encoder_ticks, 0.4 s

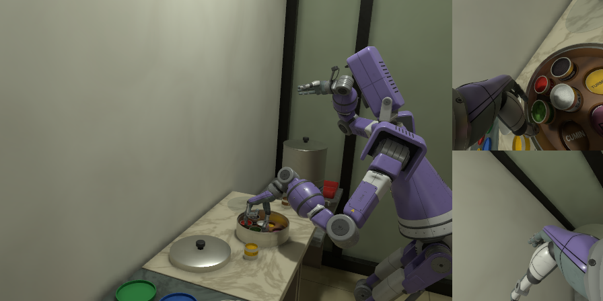R joints 103 53 -25 133 30 -115 138, 501 -291 548, 95 25 -17, 23 -97 -12, 96, tips 15 -12 123, 21 106 124, 4 106 125, -13 107 122. L joints 46 37 -23 117 8 -93 22, 509 288 77, -1 38 -92, -100 -3 -1, 36, tips 15 -11 124, 15 -82 126, 6 -44 74, -10 -40 66. Torso joints 428. Base. Camera 98 1574 744, 37 -89 -27, -92 -39 3
3218,2652,1758,3558,2390,742,3614,96,15,-12,123,21,106,124,4,106,125,-13,107,122,2574,2471,1786,3377,2139,987,2298,36,15,-11,124,15,-82,126,6,-44,74,-10,-40,66,428,0,0,2048

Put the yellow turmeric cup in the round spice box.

3215,2653,1758,3558,2390,743,3615,96,15,-12,123,21,106,124,4,106,125,-13,107,122,2445,2658,1956,3392,2415,1186,2139,36,15,-12,124,15,-82,126,6,-44,74,-10,-40,66,428,0,0,2048
